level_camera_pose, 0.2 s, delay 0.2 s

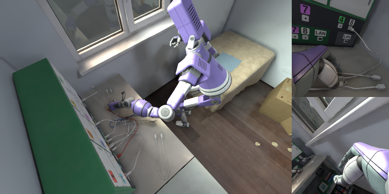R 196 879 1139, -48 36 -80, -86 0 51, 13, tips 15 27 124, 15 66 125, 6 44 74, -10 41 66. L -356 976 592, -40 65 65, 85 0 52, 12, tips 15 -28 124, 15 -66 126, 6 -43 74, -10 -40 66. Base. Camera 1006, -6 84 54, 100 7 0
R549720535452536420414500551013t500500500i500500500m500500500r500500500 L411744398460565565585500552012t500500500i500500500m500500500r500500500 B500500500

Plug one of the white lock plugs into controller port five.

R549720535452536420414500551012t500500499m500499500 L409736414466564569590500544012
